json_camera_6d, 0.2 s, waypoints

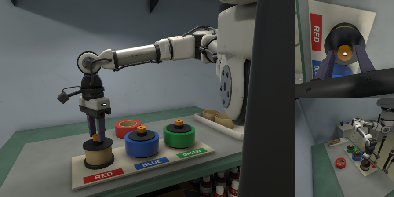R -161 116 590, 4 98 21, -70 -12 70, 44. Base. Camera 1140, -4 -98 -21
{"arm": {"position": [-0.161, 0.116, 0.590], "rotation": [-0.711, 0.171, -0.682, -0.702, -0.122, 0.702], "gripper": 0.044}, "base": [0.000, 0.000, 0.000]}

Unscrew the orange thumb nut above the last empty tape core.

{"arm": {"position": [-0.161, 0.115, 0.590], "rotation": [-0.722, 0.165, -0.672, -0.691, -0.131, 0.710], "gripper": 0.000}, "base": [0.000, 0.000, 0.000]}
